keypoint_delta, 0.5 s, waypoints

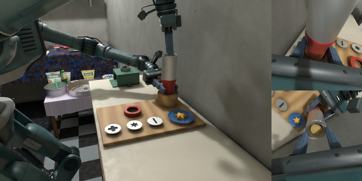R 119 128 670, 13 99 -1, 7 0 100, 44. L 122 272 664, 42 25 -87, -90 0 -44, 47. Base. Camera 352, -1 39 92, 100 3 0

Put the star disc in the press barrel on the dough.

R494480490499500480495500523 L500500500508501504493501497
